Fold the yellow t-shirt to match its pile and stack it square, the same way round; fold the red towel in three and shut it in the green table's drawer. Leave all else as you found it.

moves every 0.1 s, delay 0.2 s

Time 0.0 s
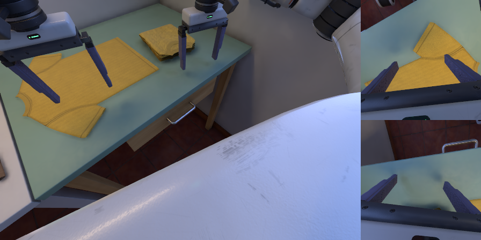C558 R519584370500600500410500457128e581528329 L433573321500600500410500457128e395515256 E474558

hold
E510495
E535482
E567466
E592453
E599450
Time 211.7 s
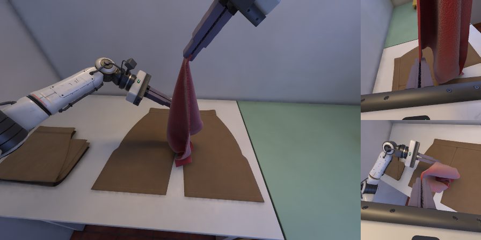C545 R505531337447582521585551514003e597494275 L495589360583555498489513401003e404554295 E503545

R513488497509491493500 L491482496505498503500
R513488497509490493500 L490480495505498503500e484484492
R513488498510491493500 L490479495506498504500e484483491
R513489497510491493500 L490479495506498504500
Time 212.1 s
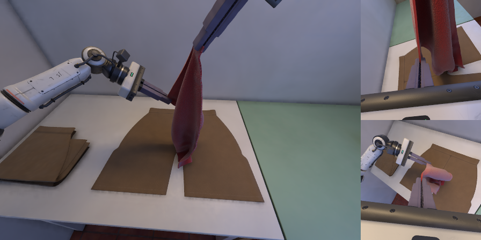C545 R511526335452584525586539532003e599492273 L491581358580559506492520402003e397550291 E503545

R513489497510490493500 L491478494506498504500
R513490498510489493500 L491477494506498504500
R513490498510490493500 L491476494506497504500
R513490498510490492500 L491475494506497503500
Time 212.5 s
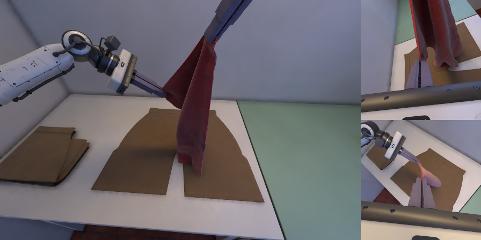C545 R517521334457585531584524549003e601491269 L486571356576563514494529404002e390543288 E503545

R513490497510490492500 L491475493506498503500
R512491498511490492500 L492475493506498504500
R512492499511489492500 L493474493506498504500
R511492499510489493500 L493473493506498504500
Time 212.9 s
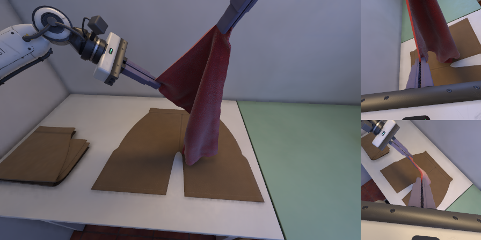C545 R524516333462584539575503566003e605490265 L482559353571566524496538408002e385536283 E503545

R511492499510490493500 L493473493506498504500
R510492499510490493500e507499491 L494473492506497504500
R509493499510490493500 L495473492506497504500
R508494499510490493500 L495474492506498504500
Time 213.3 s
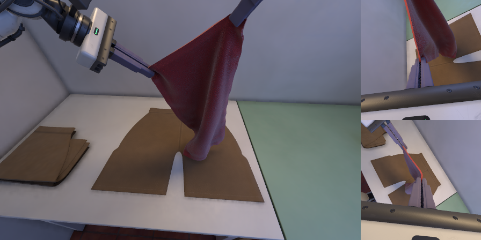C545 R528513333464581546564486575003e608491263 L479548350567567532497545411002e383532281 E503545

R508494500510491493500 L496474493506498504500
R508494500509491493500 L496474493505498503500
R507494500509491493500 L497475493505498503500
R506495500509491493500 L498476492505498504500e501484497
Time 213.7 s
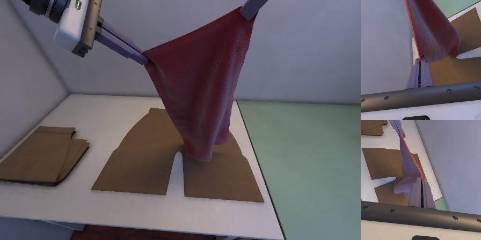C545 R532510332465578553550468580003e611492260 L477537346561568541497553415002e382526279 E503545

R506496500508492494500 L498476492505498504500
R505496499508492494500 L498476493505498503500
R504496500508492494500 L499478494505498503500
R504496501508492495500 L499479494505498503500
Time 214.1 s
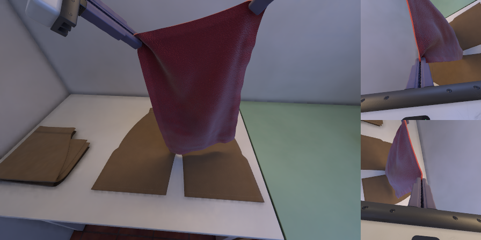C545 R535508332466573559533451581003e615494257 L475524343555568549497560420002e383518278 E503545

R503497500507493495500 L500479494505499502500
R503497500506493495500 L500480494504499502500
R502497500506493495500 L500482495504498502500
R502497501506494496500 L500484495504498502500
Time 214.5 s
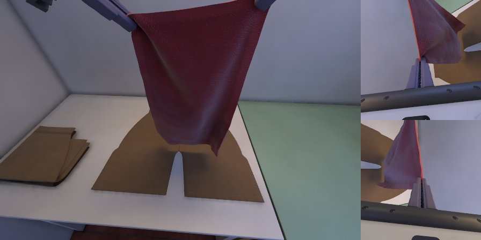C545 R537506332464569563519439577003e617496256 L475515340551566555496566425002e385513278 E503545

R502497500506495496500 L500484495504499502500
R502498500505495496500 L500485496503499502500
R501498500504496497500 L501487496502499502500
R500499501503498499500 L501493498
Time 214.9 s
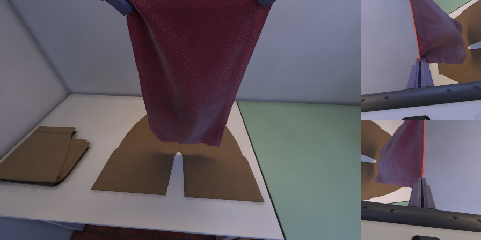C545 R537505332463566566509433573003e619497255 L475508338548565559496569428002e386510278 E503545

R500499500501499499500 L500498499501500500500
L499500500
R500500500500500500500
hold
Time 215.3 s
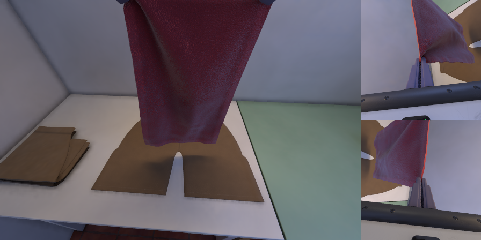C545 R538505333462564567505429571003e619498255 L475505337547564561495570429002e387508278 E503545

hold
hold
hold
hold
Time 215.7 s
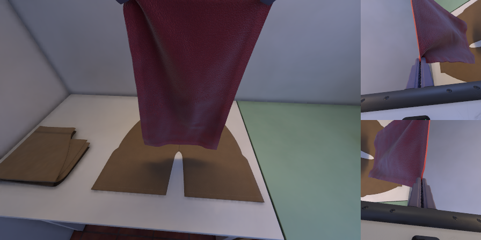C545 R538505333462564567505429571003e619498254 L475505337547564561495571429002e387508278 E503545

hold
hold
hold
hold
